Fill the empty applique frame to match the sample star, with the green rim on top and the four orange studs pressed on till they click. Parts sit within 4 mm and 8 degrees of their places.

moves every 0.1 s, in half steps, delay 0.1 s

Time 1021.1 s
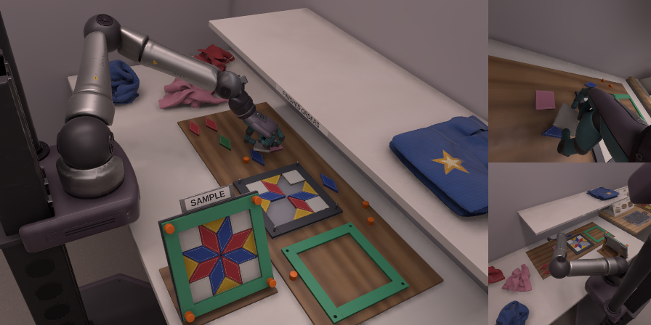C539 R530697508501600502597500477028t517517607i517575608m507545565r490541558l478541552e419621524

R515500384500546500500e536530510
R515498384502546500500e542530509
R515498384502546500500
R514498386502546498500
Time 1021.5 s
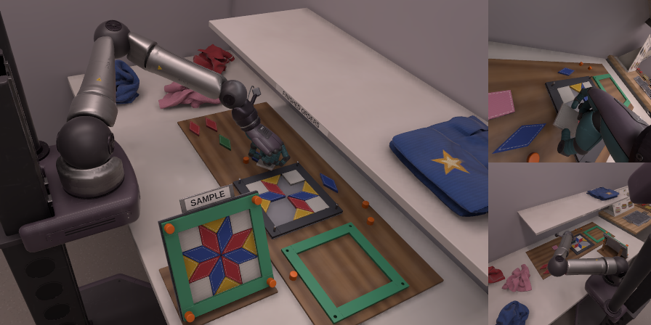C539 R532697491501600502589500454028t517517607i517575608m507545565r490541558l478541552e424624526

R513500384500546500500
R513500384500548500500e567530499
R515500384500548500500e574532496
R514504386500546498500e574538494
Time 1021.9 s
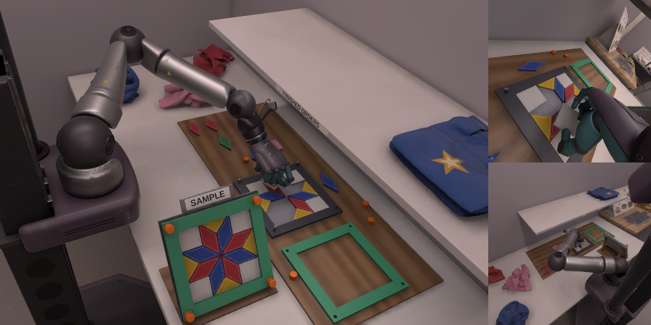C539 R535697469503600503570500429028t517517607i517575608m507545565r490541558l478541552e437629526

R515512392500544498500
R511522407500536498500
R508528428500528500500
R505526455500518500500
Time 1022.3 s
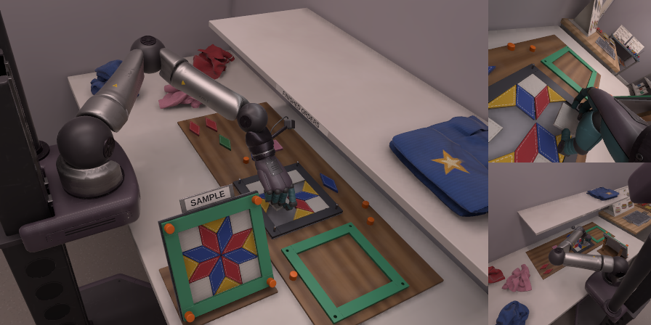C539 R538700452504600502551500414028t517517607i517575608m507545565r490541558l478541552e449634524

R502520477
hold
hold
hold
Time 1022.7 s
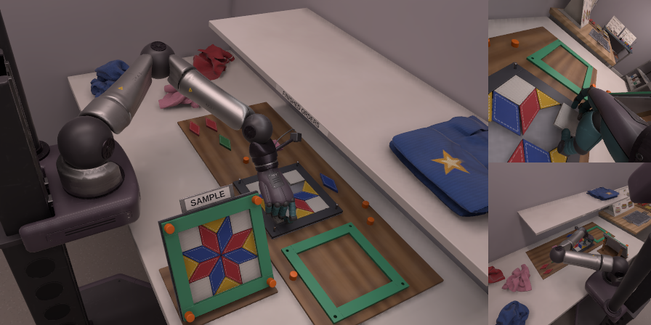C539 R538703448504600502546500411028t517517607i517575608m507545565r490541558l478541552e452636523

hold
R498500498
R498502498
R497504496
R499506496
R499508496
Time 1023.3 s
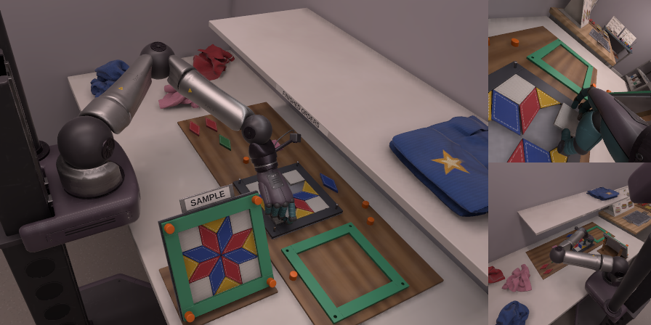C539 R538704448504600502546500411028t517517607i517575608m507545565r490541558l478541552e452636523

R500508498
R499508496
R499506496500498500500
R499504494
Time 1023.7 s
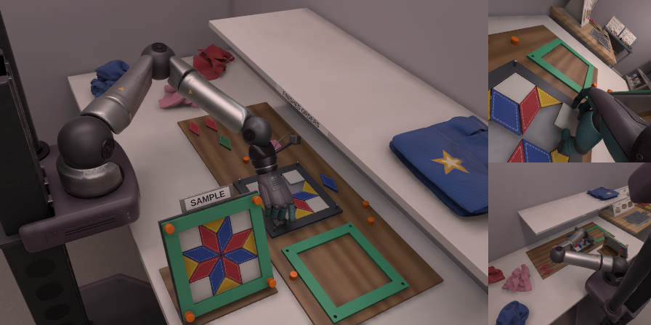C539 R538705448504600502546500411028t517517607i517575608m507545565r490541558l478541552e452636523

R499502496t499503499i500496499r500501500
Rt500501500i500499500
Rt500499500i500501500r500499500
Rt500496501i500503500r500499500
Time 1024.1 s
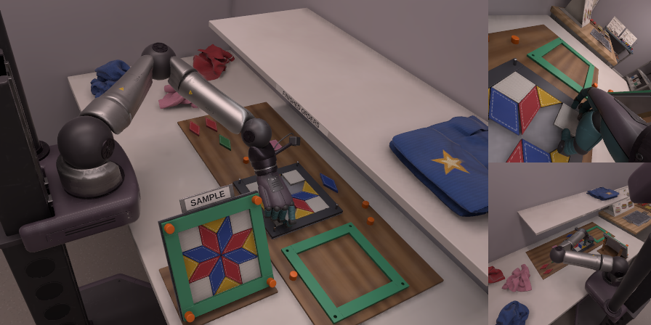C539 R538706448504600502547500412028t517517607i516575608m507545565r490542558l478541552e452636523

hold
Rt499498501i499503501m500499504r500500502l500499502
Rt499501500m500500506r500500504l501497503
R498494498i500501500m500499507r500499503l501499505e498504500
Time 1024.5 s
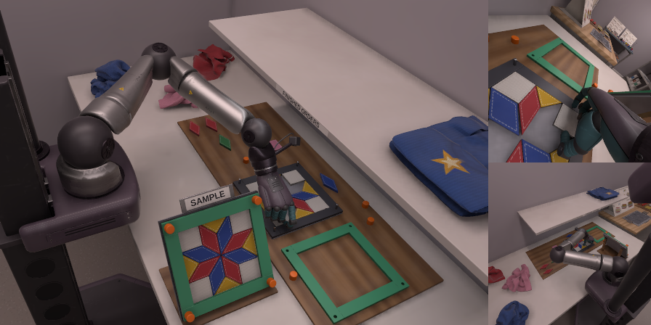C539 R538706448504600502547500412033t516514608i516579609m507544568r490541560l478540554e452636523

R498486498m500500505r500500502e498504500
R496470503500498500500m500500503r500500502l500500503
R491458510500494500500t501504498i501495499m500500502r500500505l500500503
R480456528500484500500i500495499
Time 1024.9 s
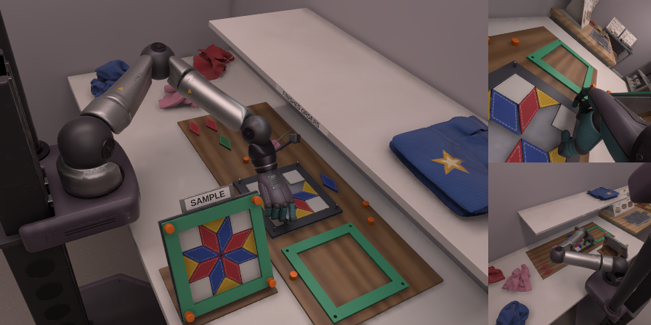C539 R538703448504600502547500412031t516515608i516579608m507544573r490541562l479539557e452636523

R469466544500474500500t501504499
R456480564500462500500i500499500e417460512
R449492575500456502500t500504499i500497499m500500498r500500498l500500499
R447498582500454502500t499500500i500499500m499500500r499500500l501500500
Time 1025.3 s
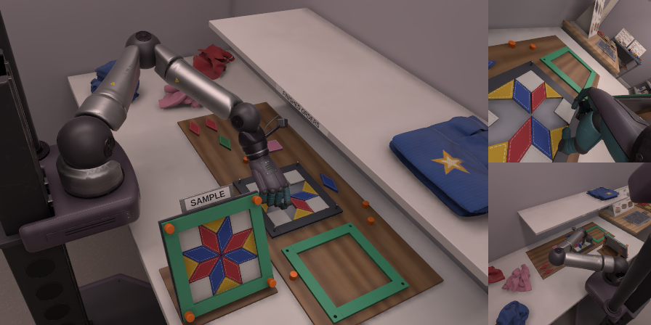C539 R531697458503600502564499423024t517520606i516574607m507544573r490540566l479539559e438628525

R445498582500454502500t500502499i501496499m500500499r500500498l500500499
R445500582500452500500t500499501i500501501m500500502r500500501l500500501e405454491
R445498582500452500500
R445500582498452500500
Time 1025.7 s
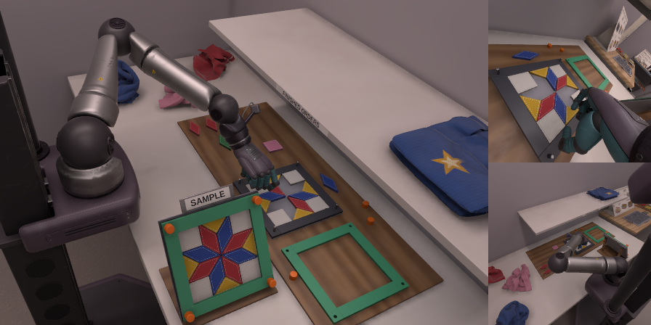C539 R522697473502600502583499444023t516521607i517573608m506543574r490540566l479539559e422620524

R445500584498452500500t500499500
R445500584500452500500e423458474
R445498584500452502500
R445498582500454502500
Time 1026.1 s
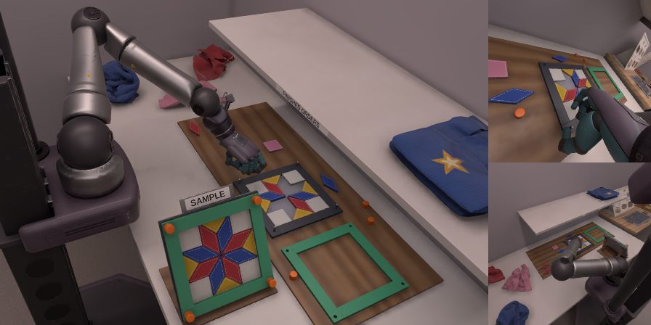C539 R512697487501600502595499469024t516520607i517574608m506544575r490540566l479539560e408612520

R445498584500454502500e436464468
R445500582500452500500e440470467
R445500582500452500500e444476469
R445500582500452500500e448480470
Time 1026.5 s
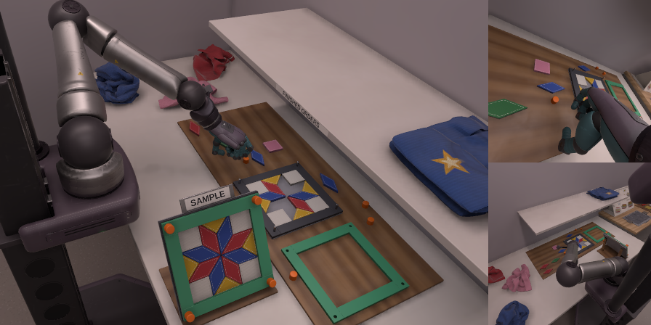C539 R504697500500600502600500493024t516520607i517574608m506544575r490540566l479539560e400608516

R445498584500452500500e453484471
R445498584500452500500e455488475
R445498584500452500500e460492476
R445500584500452500500e462498480
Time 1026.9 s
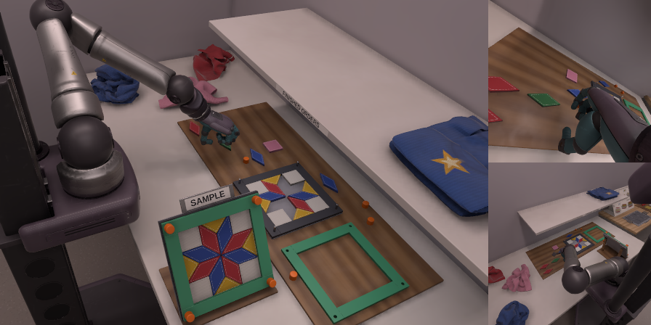C539 R494697517500600501597500525024t516520607i517574608m506544575r490540566l479539560e390605510

R445500584500452500500e467500481
R445498584500454500500e469502485
R445500584500454500500e474504488
R445504582500454500500e479510493
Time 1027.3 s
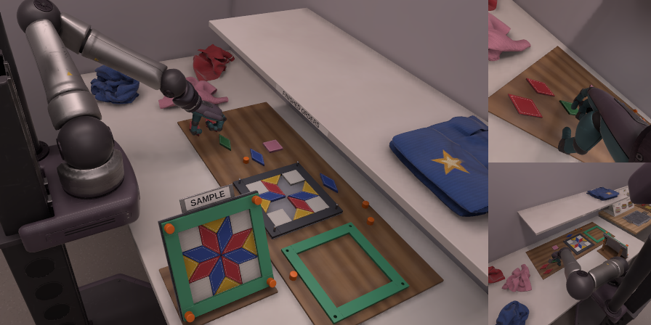C539 R485697530500600500588500548024t516520607i517574608m506544575r490540566l479539560e386605508

R448510579500454500500e484516499
R454520568500460500500
R464528553500470500500
R479528530500482500500
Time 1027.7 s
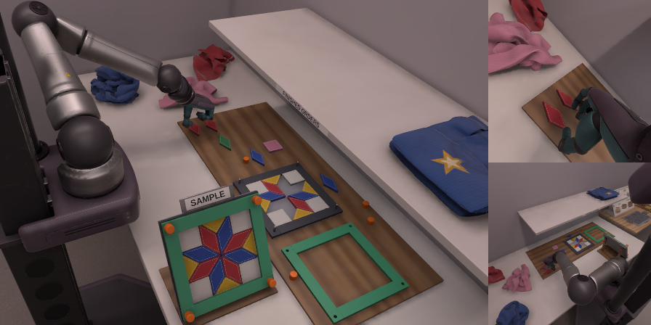C539 R476700544500600500571500570024t516520607i517574608m506544575r490540566l479539560e382608507

R490520514
hold
R500502500
hold
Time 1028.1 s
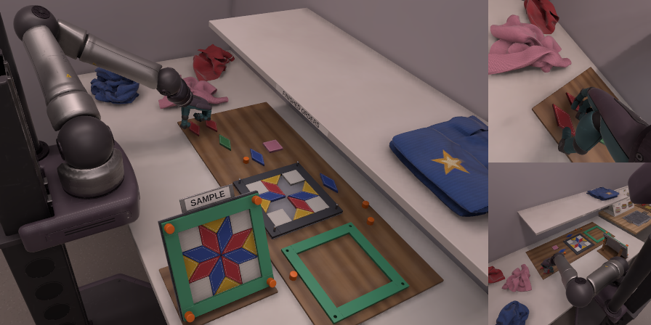C539 R475703546500600500569500573024t516520607i517574608m506544575r490540566l479539560e382610509

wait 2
R500502498
R500506498
R500516498
R499524496
R499524496
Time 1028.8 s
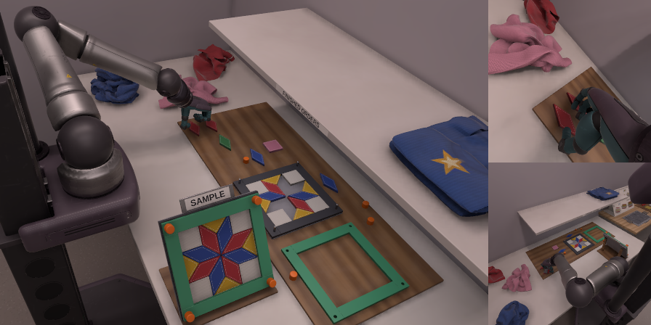C539 R475704546500600500569500573024t516520607i517574608m506544575r490540566l479539560e382611509

R500518498
hold
hold
hold
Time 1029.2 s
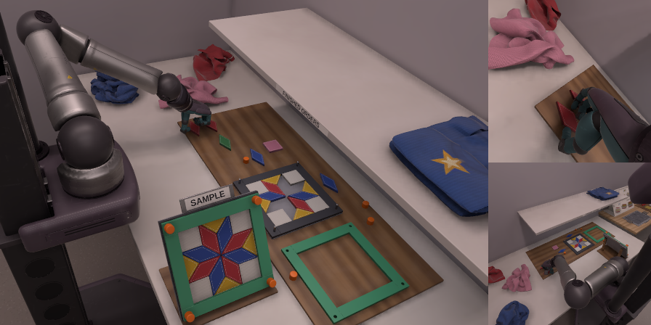C539 R475708546500600500569500573024t516520607i517574608m506544575r490540566l479539560e382614510

Rt501505500i501495500
hold
Ri500495500
Rt500503500i500495500
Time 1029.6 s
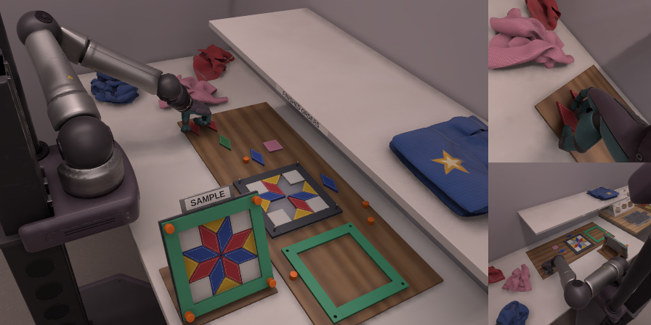C539 R475708546500600500569500573017t517524607i517569608m506544575r490540566l479539560e382614510

Rt500498500i500499500
Rt500500499i501497499m500500498r500500499l500500499
Rt500502498i501496498m500500497r500500497l501500497
R500494498t500504498i501495498m500500497
R501484496t500504499m500500497r500500497
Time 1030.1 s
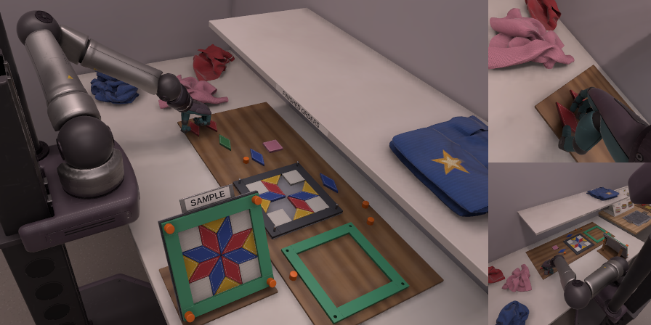C539 R475708546500600500569500573018t517523607i518568608m506544573r490540565l479539559e382614510

R505466493502502500500m500500497r500500497l500500498
R510450484502506500500m500500497l500500498
R525446466502512502500m500500497r500500497l500500498e505456483
R539454443500520502500m500500497r500500497l500501498e514466490
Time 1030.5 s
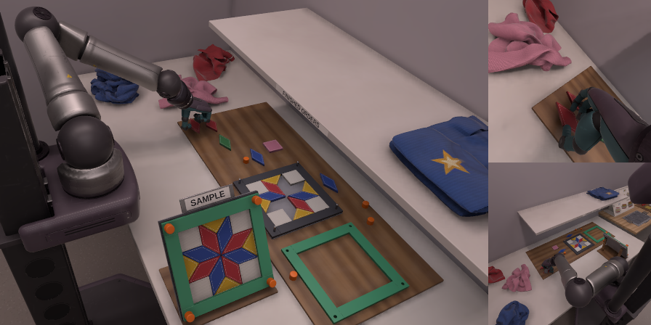C539 R475703545500600500570500572017t517523607i518568608m506544569r490540561l479539556e382610509

R557472418500530502500
R569486402500536500500m500500497r500501498l500501498
R576496392500540500500
R579498390500540500500e554504530
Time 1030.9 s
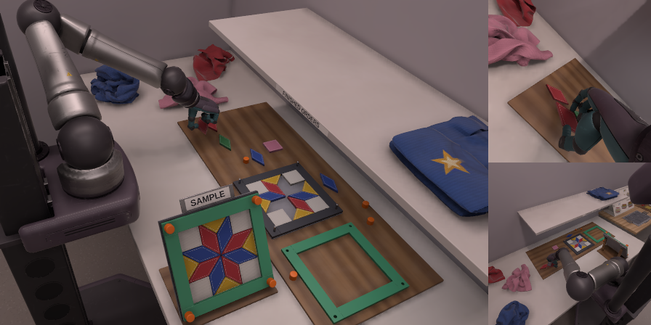C539 R485697531500600501581500558017t517523607i518568608m506544565r490541558l479540553e388605509

R579498390500540500500m500501500r499501499l500501499e560508533
R579500388500540500500e568510533
R577500388502540500500e576508532
R579500388502540500500e584508531
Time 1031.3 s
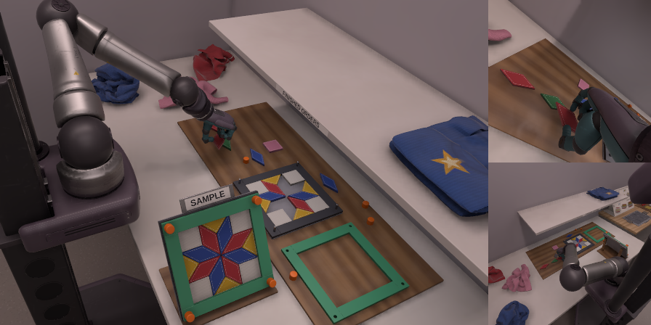C539 R499697513499600501593500537018t517523607i518568608m506545565r490542557l478541552e400606515

R579498388502540500500e590508528
R579498388500542500500e597510523
R577498388500542500500e600510518
R577500388500540500500e606510513
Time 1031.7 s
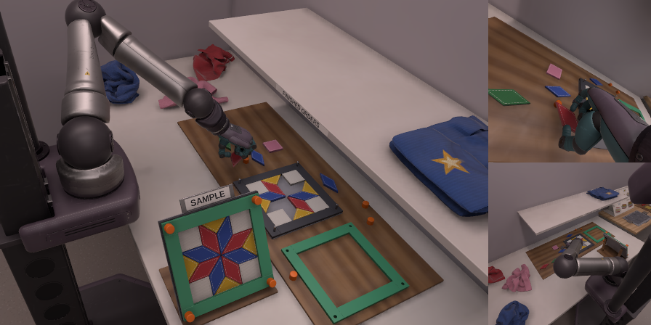C539 R513697494500600502599500514018t517523607i518568608m506545565r490542557l478542552e416608519

R577500388500540500500e609512509
R577500390500540500500
R575504390500540500500
R572512395502538498500
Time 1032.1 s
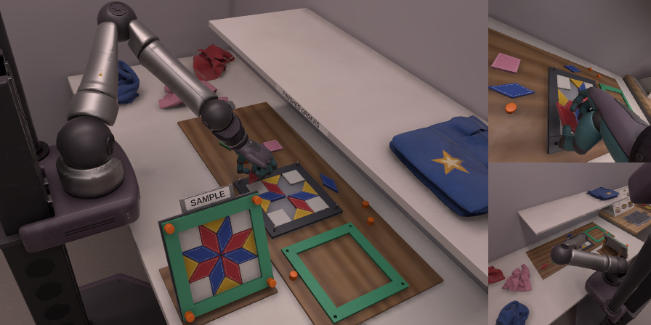C539 R524697477500600503600500493018t517523607i518568608m506545565r490542557l478542552e431609520

R560522411502532498500e596532492
R548528431500526498500
R527526457
R515518477500508500500
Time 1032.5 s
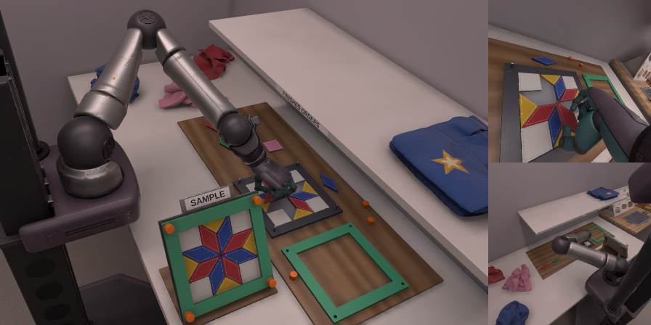C539 R535701462501600503596500473018t517523607i518568608m506545565r490542557l478542552e448613519

R504510489
hold
hold
hold
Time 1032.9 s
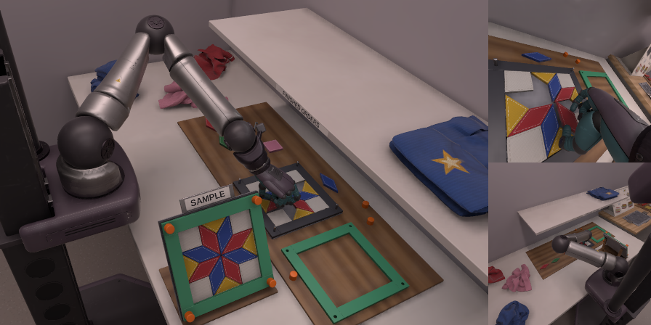C539 R537703459501600503595500470018t517523607i518568608m506545565r490542557l478542552e452615518

R500500500500502498500
R500500500498504498500
R500502500498504500500
R500504500
R500506500
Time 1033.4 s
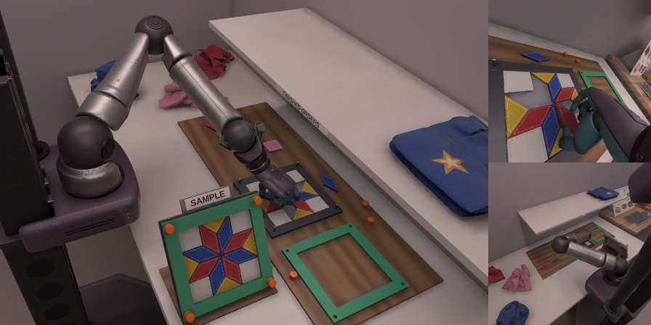C539 R537703459501600502595500468018t517523607i518568608m506545565r490542557l478542552e451616519

R500510498
R497510496
R497508496500498500500
R497506496
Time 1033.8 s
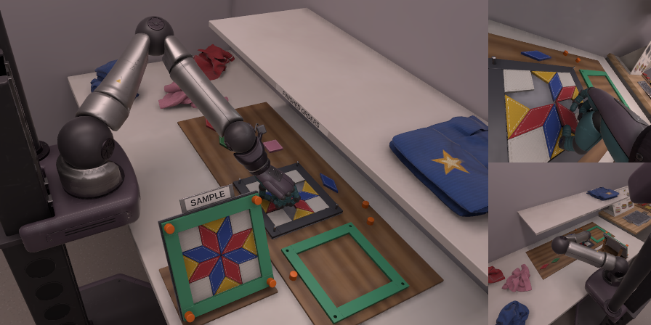C539 R538705460501600502595500468018t517523607i518568608m506545565r490542557l478542552e452617519

Ri500496499
Rt500501500i500499500
Rt500499500i500501500
Rt500496500i500503499
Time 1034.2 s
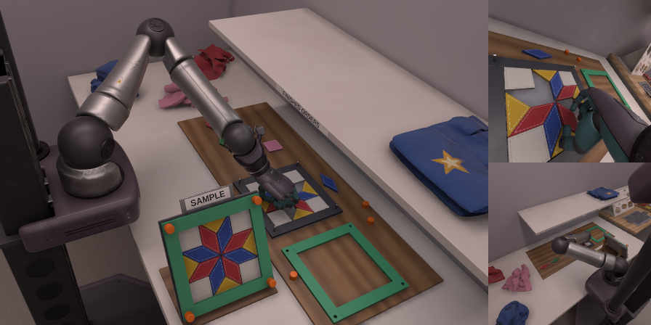C539 R537706459501600502595500469018t517524607i517568608m506545565r490542557l478542552e452617519

Ri500504500
Rt500498500m500499503r500499502l500499501
Ri499502500m500500506r500499504l501498505
R500494498t499501500m500500506
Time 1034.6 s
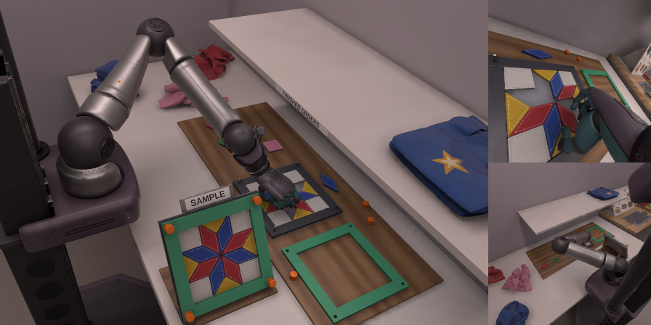C539 R537706459501600502595500469023t517520607i517572608m506544565r490542557l478541552e452617519

R500484498t499500499i499501499m500500506l500499502
R497468505500498500500i500501500r500500502l500500502
R495454517500494500500r500500502
R488456549500488500500m500500501e448468502
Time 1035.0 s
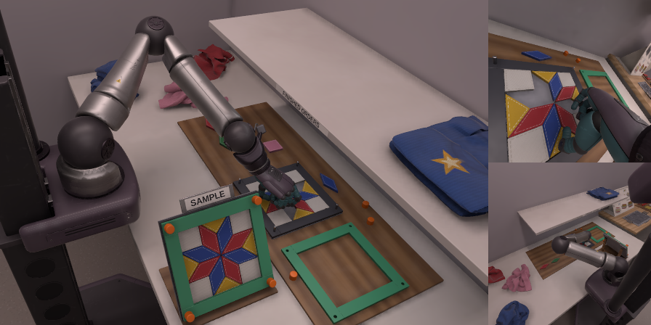C539 R537703460501600502595500469023t516520606i517573607m506544573r490541562l478539557e450613518

R482466578500482500500r500500502l500500502e431476509
R475482607498476500500r500500502e417486514
R472490624498472500500r500500502e413490512
R469498633498468500500r500500502l501500501e414494510
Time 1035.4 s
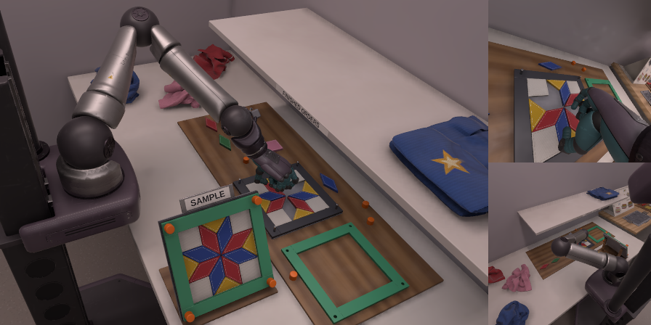C539 R534697474501600501598500480023t516520606i517573608m506544574r490541564l478539559e437610520

R469500635500468500500e420498507
R469504635500468500500e430500503
R471508630500470500500e438508504
R474520612500474500500e454516505
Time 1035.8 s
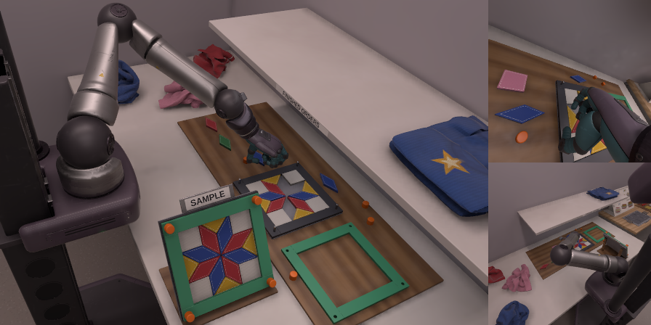C539 R529698497500600500600500498023t516520606i517573608m506544574r490541566l479539560e424610521

R478528587500480500500e471520507
R486528553500488500500e485518507
R492520526500494500500e495514505
R497510509
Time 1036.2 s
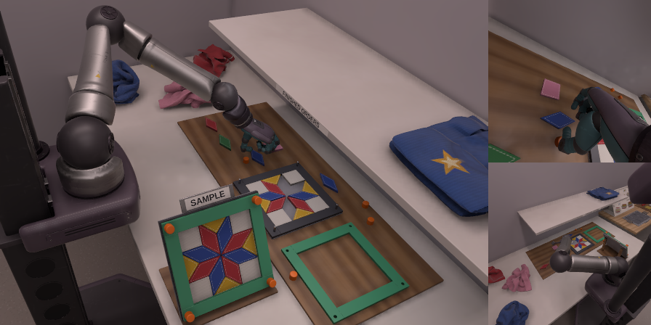C539 R526701511500600500600500509023t516520606i517573608m506544574r490541566l479539560e420613522

hold
hold
hold
R500502498
R500508498
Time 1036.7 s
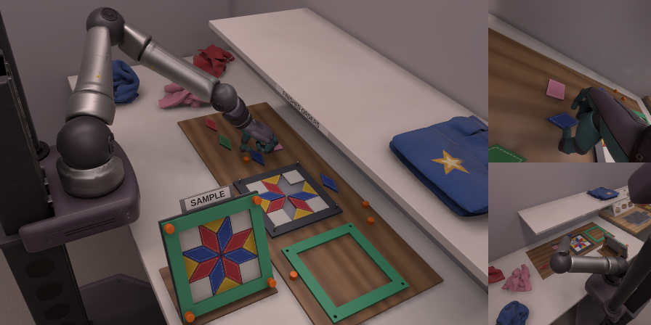C539 R526703512500600500599500510023t516520606i517573608m506544574r490541566l479539560e420614522

R500516498
R499524496
R500522498
R500518498
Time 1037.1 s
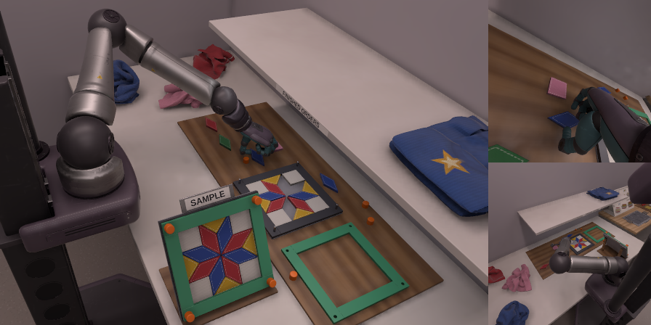C539 R526707512500600500599500510023t516520606i517573608m506544574r490541566l479539560e421616523

R500508498
hold
hold
Rt501505500i501495500
hold
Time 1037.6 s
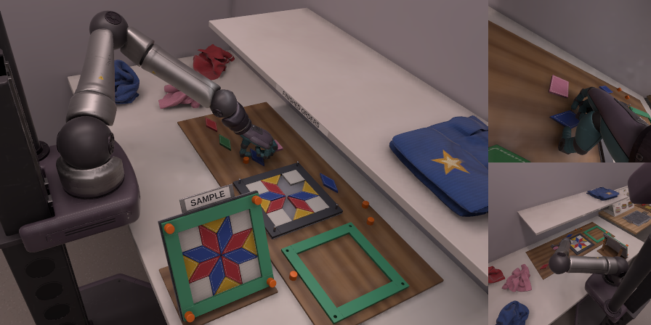C539 R526708513500600500599500510023t516520606i517573608m506544574r490541566l479539560e422616523

Ri501495500
Rt500502500i500495500
Rt500499500i500498499
Rt500502499i500496498m500500497r500500497l500500498
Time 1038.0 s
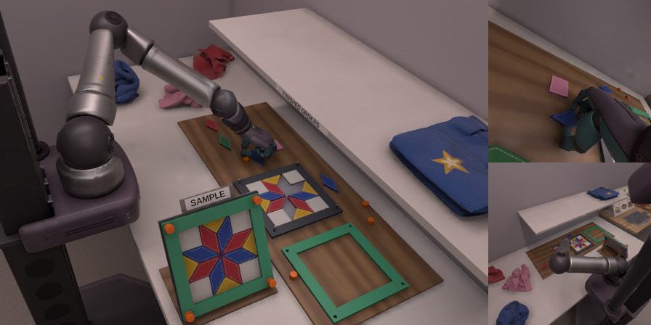C539 R526708512500600500599500510018t517524607i517569608m506544574r490541566l479539560e422616523

hold
R500494498t500505499i500496499m500500497r500500497l501500497
R499484496t500504499m500500497r500500497
R503466493i501495499m500500497l501501498
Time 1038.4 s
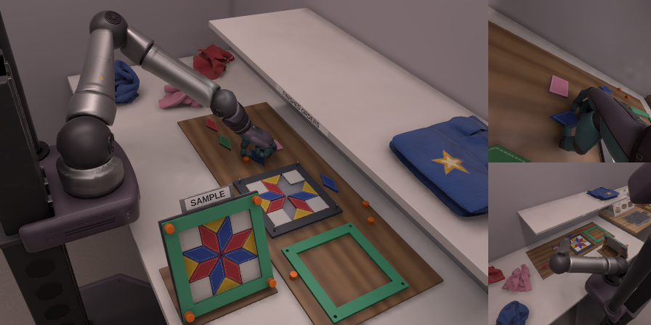C539 R526707512500600500599500510018t517524607i517569608m506544570r490541562l479539557e422616523

R506450485502504500500m500500497r500500497l500500498e496470488
R518446463502512500500e509476490
R532454438502522502500m500500497r500501497l500500498e525484494
R548470411502532502500e549498500
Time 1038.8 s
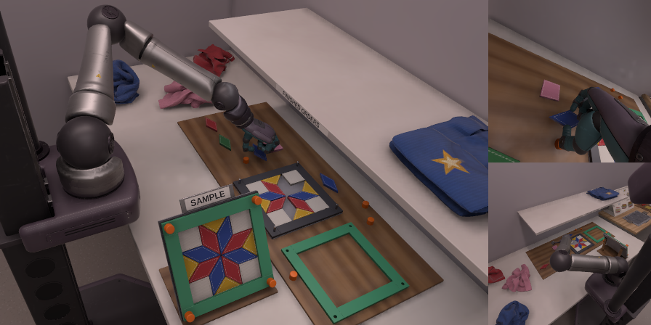C539 R528699508500600501600500504018t517524607i517568608m506544567r490541560l479540554e423611521

R558486395502538500500e565508501
R560500387504540499500m500501499r500501499l500501499e576518504
R559512389504540499500e583526501
R549522405502534500500e575530500
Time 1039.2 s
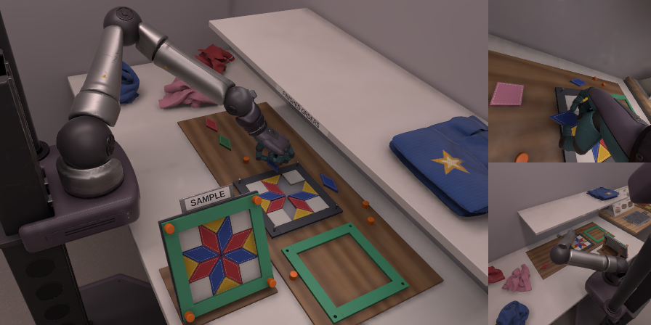C539 R539698490500600503598500482018t517524607i517568608m506545565r490542558l478541553e435613521

R539528427502526500500e563530500
R523526454500516498500e540522499
R512518476e522516500
R502510489
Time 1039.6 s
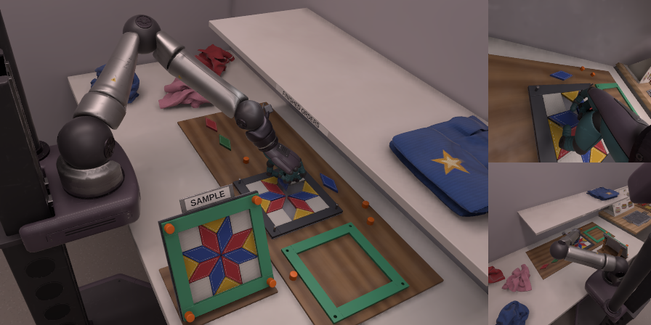C539 R544702481501600503595500470018t517524607i517568608m506545565r490542558l478541553e443617521

R499504496
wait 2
R500500498
R500500498502502502500
R500502498
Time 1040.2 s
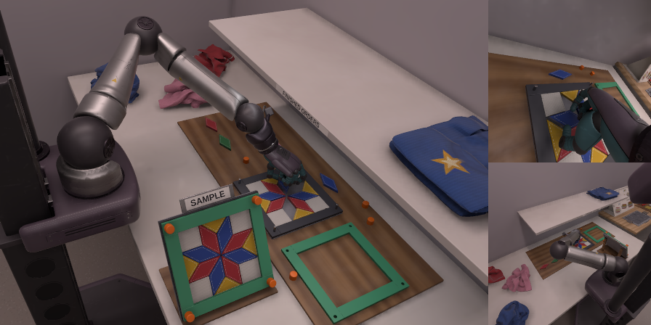C539 R544703480501600503595500470018t517524607i517568608m506545565r490542558l478541553e444618521

R500504498
R500508498
R500510498
R500510498500498500500
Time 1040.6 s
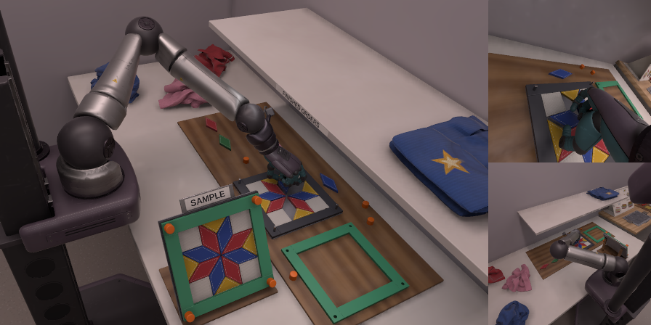C539 R544704480501600504595501469018t517524607i517568608m506545565r490542558l478541553e445618521

R500506500
R500504500
Rt500503499i500497499
Rt500501500i500499500
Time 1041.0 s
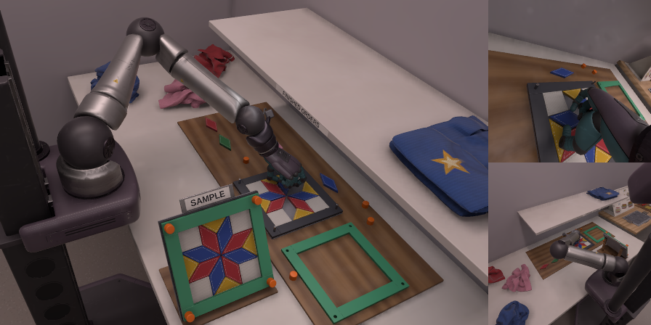C539 R544706480500600504595501470018t517524607i517568608m506545565r490542558l478541553e445618521

Rt500499500i500501500
Rt500496500i500503500
Ri500504500
Rt500498500m500499504r500499503l500499502
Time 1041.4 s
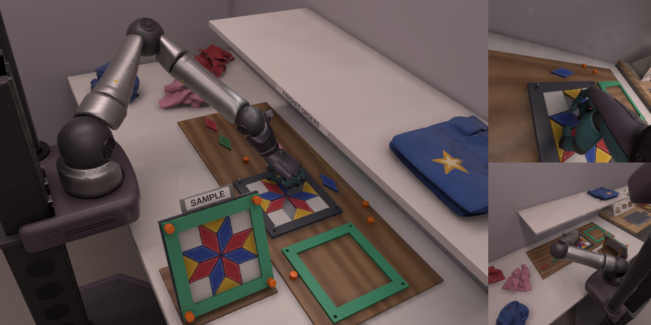C539 R544706480501600504595501470020t517523607i517569608m506545565r490542558l478541553e445619521

Rm500499506r500499505l501498503
R500496498t500501499i500501499m500499507l501498503
R500490498m500500505r500500503l501498503
R500476498m500500503r500500502l500500502
